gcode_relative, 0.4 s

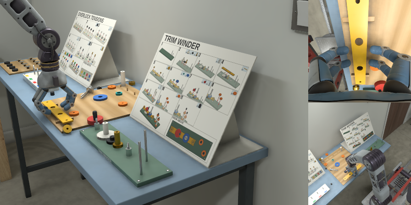R 278 -389 838, 0 0 -100, 0 -100 0, 44, tips 18 -30 131, 18 30 130, -18 30 131, -18 -30 131. Base. Camera -1006 -37 1335, 81 -47 -35, -51 -86 -4

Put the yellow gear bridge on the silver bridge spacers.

G91 G1 X0.1 Y-0.2 Z-5.9
